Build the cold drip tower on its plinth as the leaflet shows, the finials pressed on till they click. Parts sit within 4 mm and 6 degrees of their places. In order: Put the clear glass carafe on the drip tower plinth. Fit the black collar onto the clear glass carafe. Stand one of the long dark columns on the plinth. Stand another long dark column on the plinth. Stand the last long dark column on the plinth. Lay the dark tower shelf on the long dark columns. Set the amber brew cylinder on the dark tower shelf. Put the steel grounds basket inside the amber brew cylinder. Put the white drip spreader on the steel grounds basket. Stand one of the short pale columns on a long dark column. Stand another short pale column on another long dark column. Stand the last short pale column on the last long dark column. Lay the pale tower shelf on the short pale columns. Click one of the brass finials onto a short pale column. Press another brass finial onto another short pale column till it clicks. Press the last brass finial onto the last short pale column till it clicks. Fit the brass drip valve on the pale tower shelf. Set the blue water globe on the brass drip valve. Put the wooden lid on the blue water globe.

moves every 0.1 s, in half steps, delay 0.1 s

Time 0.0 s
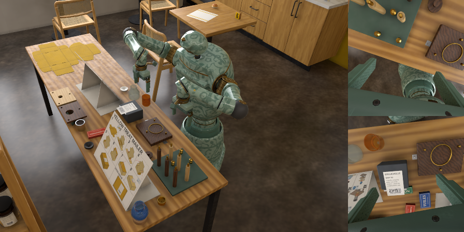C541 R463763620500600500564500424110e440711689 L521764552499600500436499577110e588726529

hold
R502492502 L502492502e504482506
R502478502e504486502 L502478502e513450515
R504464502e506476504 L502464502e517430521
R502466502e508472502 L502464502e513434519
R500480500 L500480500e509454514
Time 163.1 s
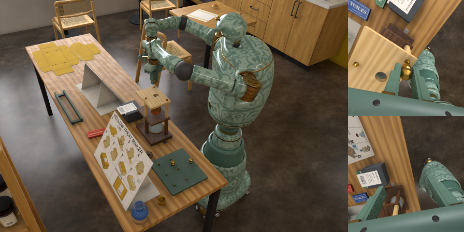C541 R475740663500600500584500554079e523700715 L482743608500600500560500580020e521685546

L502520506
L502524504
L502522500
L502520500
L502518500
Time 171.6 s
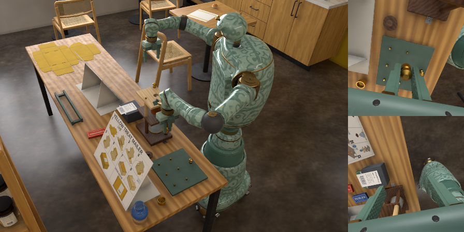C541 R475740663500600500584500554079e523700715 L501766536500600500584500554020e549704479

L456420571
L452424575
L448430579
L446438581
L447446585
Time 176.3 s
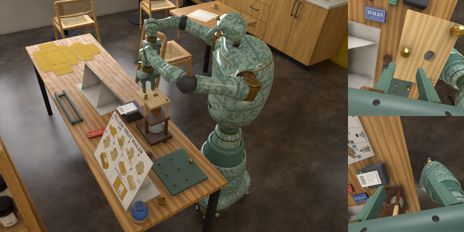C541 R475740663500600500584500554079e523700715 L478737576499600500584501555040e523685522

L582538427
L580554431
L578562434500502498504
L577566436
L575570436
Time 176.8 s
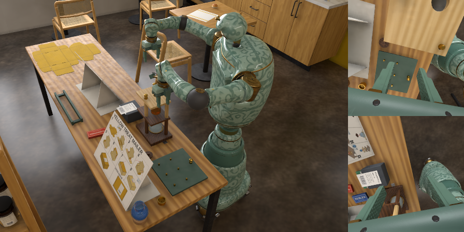C541 R475740663500600500584500554079e523700715 L498748558499600500584501554044e533689497

L573574438
L571576440500500498503
L567578444
L565580444
L563582446
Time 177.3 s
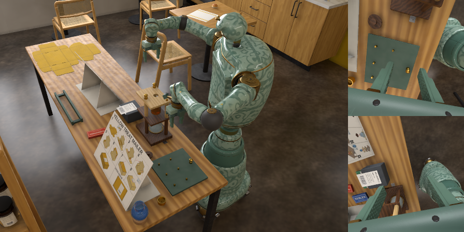C541 R476740663500600500584500554079e523700715 L516768543499600500584500554047e548701480

L561584449
L559588451
L555592453
L550594459
L540594466
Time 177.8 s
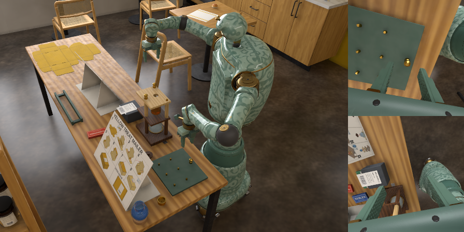C541 R476740663500600500584500554079e523700715 L531791530500600500584500555047e565713471

L527580478
L515562487500500500500
L508534496
hold
hold
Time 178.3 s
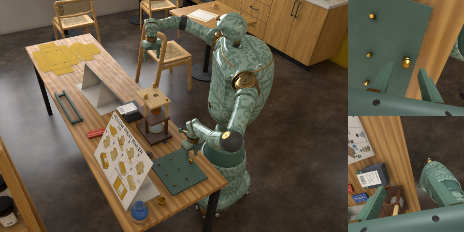C541 R475740663500600500584500554079e523700715 L536808525500600500584500554047e570721470

hold
hold
hold
L498498500
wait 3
L502522502
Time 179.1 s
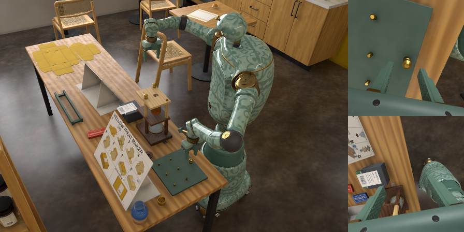C541 R475740663500600500584500554079e523700715 L535807525500600500584500555047e570721470

L504542502
L506552502
L504544500
L502526500
L500510500
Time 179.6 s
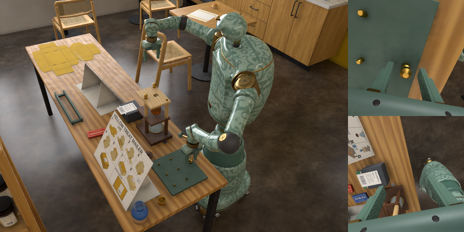C541 R475740663500600500584500554079e523700715 L536817526500600500584500555047e568726472

L500500500
L500498500500500500465
hold
hold
hold
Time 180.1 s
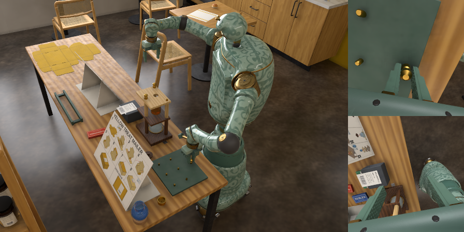C541 R476740663500600500584500554079e523700715 L536818526500600500584500555020e568726472

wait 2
L500476500500500500490e500484494
L498448504e499470490
L491424515
L481410527
L474404540
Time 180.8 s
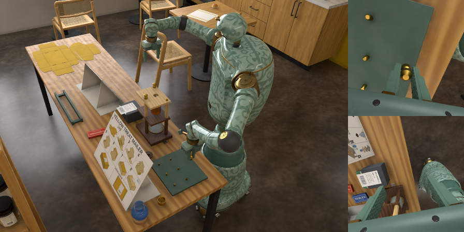C541 R476740663500600500584500554079e523700715 L535809527500600500584500555020e568721471

L469406550
L463410556
L461414558
L461416560
L459416560
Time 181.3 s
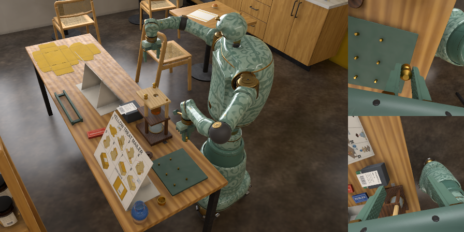C541 R475740663500600500584500554079e523700715 L527785539500600500584500554020e556712475

L459418562
L458420564
L458422566
L458422566
L458424568
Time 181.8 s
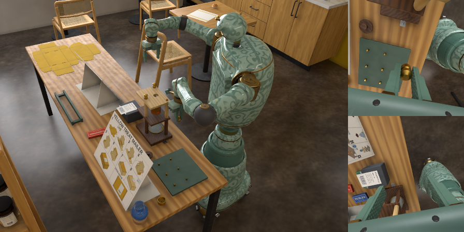C541 R475740663500600500584500554079e523700715 L516763556500600500584500554020e539699488

L456426569
L454430569
L456438569
L463460558
L474482541
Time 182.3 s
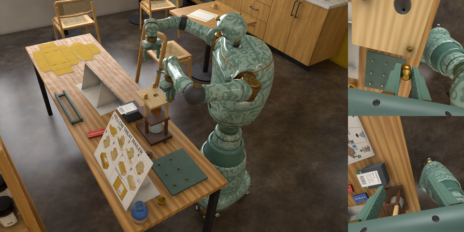C541 R475740663500600500584500554079e523700715 L505745574501600500584500554020e529686506

L485494521
hold
hold
hold
hold
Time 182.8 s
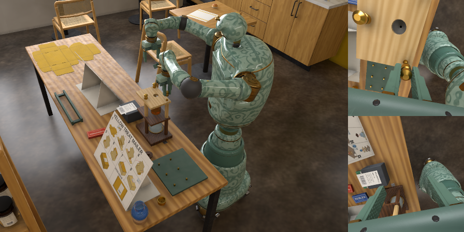C541 R475740663500600500584500554079e523700715 L501743579500600500584500554020e527684512

hold
hold
L502500500
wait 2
L502498500
hold
L502506498
L502522498
L502532498
L502534500
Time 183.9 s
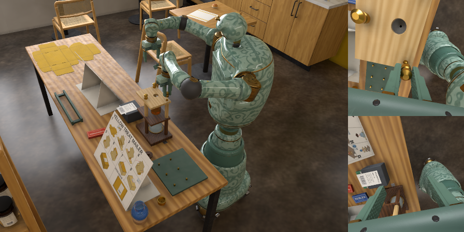C541 R476740663500600500584500554079e523700715 L501745579500600500584500554020e526686511

L502530500
L502526500
L502522500
L502528500
L502532498
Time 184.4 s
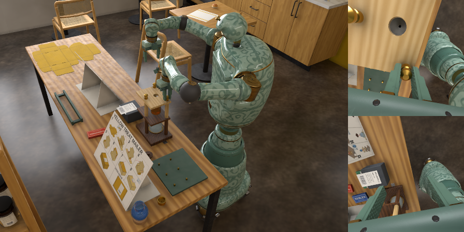C541 R476740663500600500584500554079e523700715 L501750579500600500584500554020e526689511

L502528498
hold
hold
L502504498
L502492498
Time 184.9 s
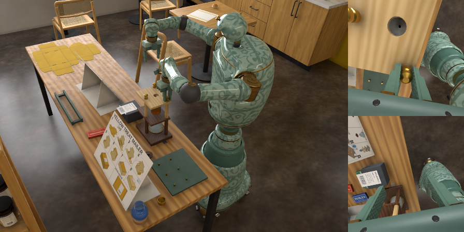C541 R476740663500600500584500554079e523700715 L502752579500600500584500554020e526691511

L500490500
L502490500
hold
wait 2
L500500500
L500504500500500502520
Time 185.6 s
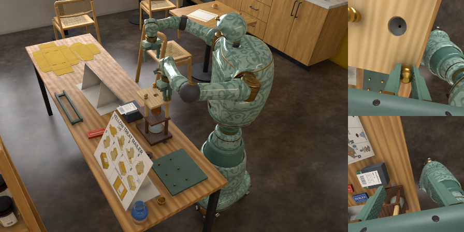C541 R475740663500600500584500554079e523700715 L502751579501600500584499554020e526690511

L502504500
hold
hold
hold
hold
L500476500
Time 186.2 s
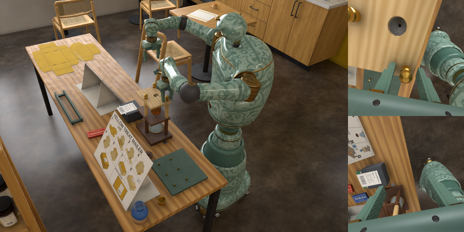C541 R475740663500600500584500554079e523700715 L502752579500600500584500554040e526690511

L502452498
L508438492
L517444477
L533468448
L550498419
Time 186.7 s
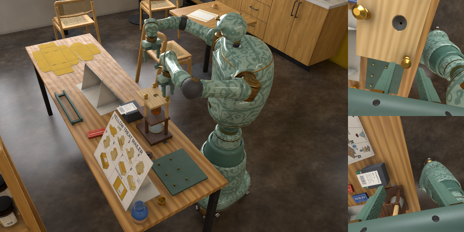C541 R475740663500600500584500554079e523700715 L503741577500600500584500554040e528683509

L555520403
L550534399500498500500
L541542402
L535546404502500500506
L529550404
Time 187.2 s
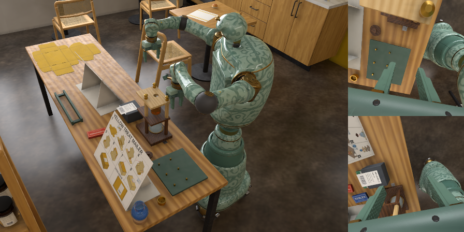C541 R476740663500600500584500554079e523700715 L515746554499600500584501555040e543687487

L523552405502500502505
L515552405502500502500
L511554407502500502506
L505556410502500502500
L499556410504500504505
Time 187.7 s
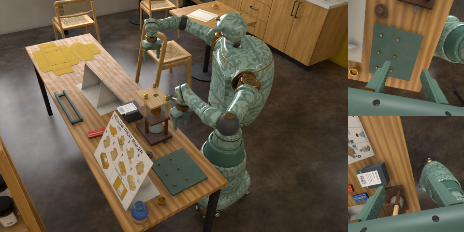C541 R476740663500600500584500554079e523700715 L520760529498600504584500554057e565700470

L495556410504500504500
L491558410504500504505
L485558413
L481558413502500502503
L477558413502500504500
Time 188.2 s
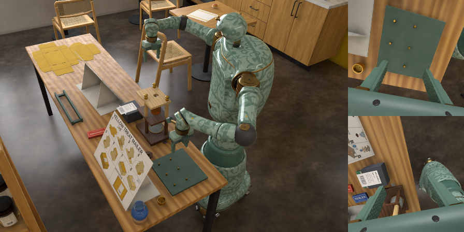C541 R476740663500600500584500554079e523700715 L517775506495600508584500554067e581707465

L475560413502500504500
L471560413502500502500
L467560414
L461560414
L459562416
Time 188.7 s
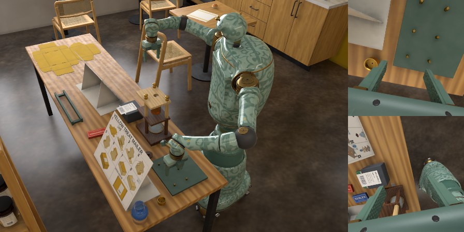C541 R476740663500600500584500554079e523700715 L510791483494599510584499554070e580711465

L455562420
L456560428
L461552446
L470542464
L483524485
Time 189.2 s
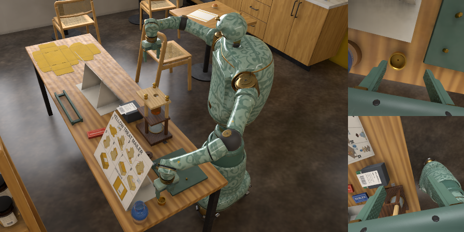C541 R475740663500600500584500554079e523700715 L500807463494599511584499554070e567720471

hold
L496498504
L498498502
hold
hold
hold
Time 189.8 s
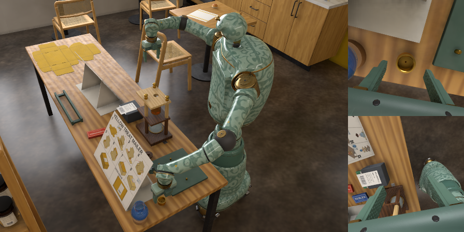C541 R475740663500600500584500554079e523700715 L498810461493599510584500555070e564723473

L500498502
hold
L500498502
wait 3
L498518502
L494536504
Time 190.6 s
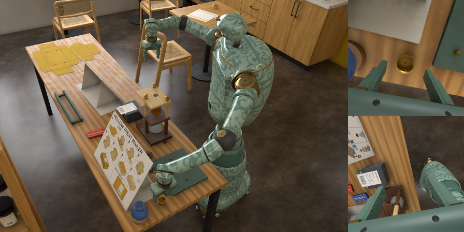C541 R475740663500600500584500554079e523700715 L497810461493599510584500555070e564723473

L496542504
L500536502
L502522500
hold
hold
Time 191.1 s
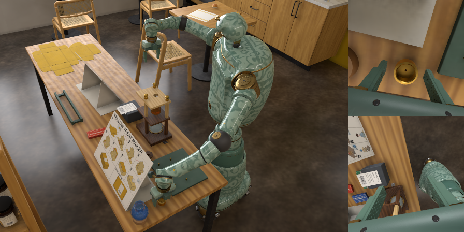C541 R475740663500600500584500554079e523700715 L497818462493599510584500555070e560728476

L500498502500500500466
hold
hold
hold
hold
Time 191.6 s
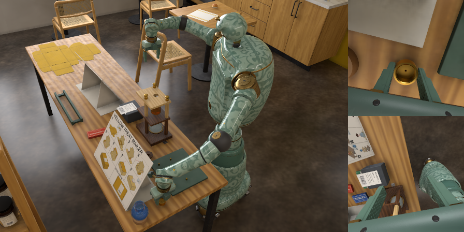C541 R476740663500600500584500554079e523700715 L497818462493599510584500555042e560728476

L502500500500500500493
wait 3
L504474508e511474485
L511446519
L520422539
L531414558
L534412572
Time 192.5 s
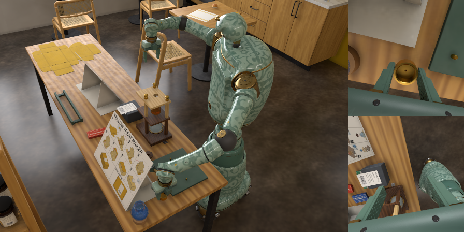C541 R475740663500600500584500554079e523700715 L499810466493599510584500555042e566721471

L533414580502500500500
L529418585
L525420587
L521422589
L519424591
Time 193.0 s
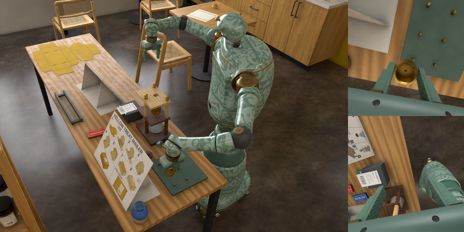C541 R476740663500600500584500554079e523700715 L507788486493599510584500555042e578711466

L515426593
L511426596e480474503
L507426598
L503428598
L499430598502500500500
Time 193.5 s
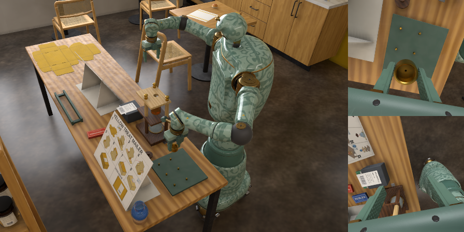C541 R475740663500600500584500554079e523700715 L511770510493599510584500554042e575705466

L495430598
L492432601
L488434601
L482438601500500502500
L478440601
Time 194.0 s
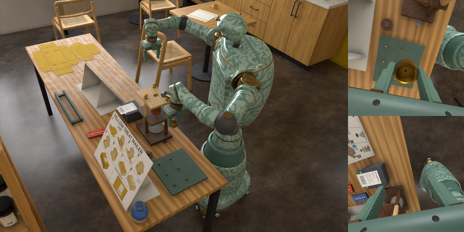C541 R475740663500600500584500554079e523700715 L510753536494599510584500554042e558697473

L474442602
L468446600
L462452600
L458458601
L452466601
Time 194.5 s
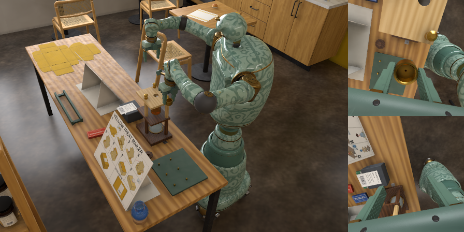C541 R475740663500600500584500554079e523700715 L502739562494599510584500555042e539685492

L445478597
L441502591
L442526579
L459544552
L477548525
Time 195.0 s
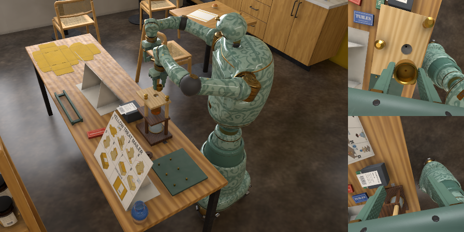C541 R475740663500600500584500554079e523700715 L489736586494599510584500555042e525683516

L492532506
L498512498
L500502498
hold
hold
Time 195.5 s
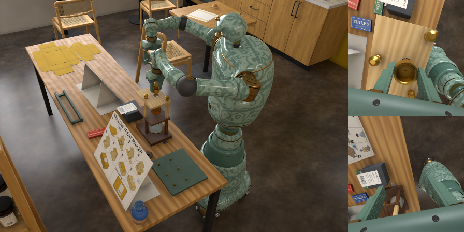C541 R475740663500600500584500554079e523700715 L485743590493599510584500554042e523688520

hold
L502498498
L502498496
hold
hold
hold
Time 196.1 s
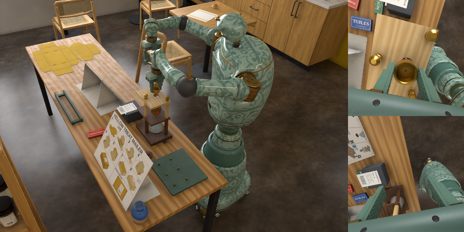C541 R475740663500600500584500554079e523700715 L485743589493599510584500555042e523688519

L504510504
L504520506
L504524504
L502522500
L502522500
L502520500
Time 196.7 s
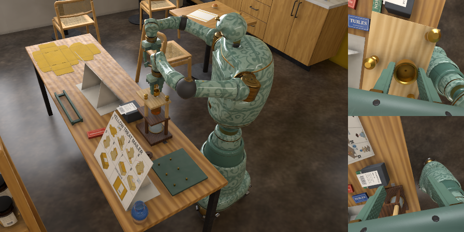C541 R475740663500600500584500554079e523700715 L486748590493599510584500555042e522691520

hold
hold
hold
L500502500500500500520
hold
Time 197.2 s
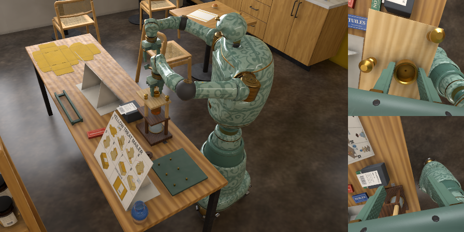C541 R475740663500600500584500554079e523700715 L486751590493599510584500555042e522693520

L502500500
hold
hold
hold
L500492498494500496500
L502484496488500493500
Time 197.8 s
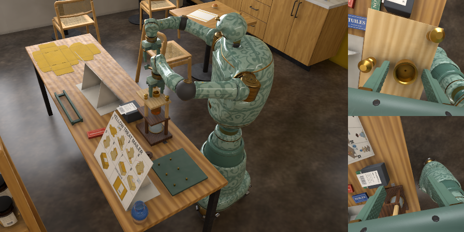C541 R475740663500600500584500554079e523700715 L486751590493599510584500555062e522693520

L504474498485500491500
L504466498487500491500
L502458498492500494500
L502456498
L502470500
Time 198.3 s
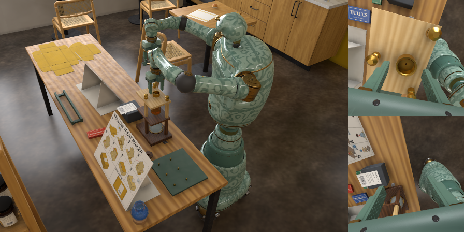C541 R475740663500600500584500554079e523700715 L486744589500600500584500555062e522686526

hold
hold
hold
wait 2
B503502495
B509506487
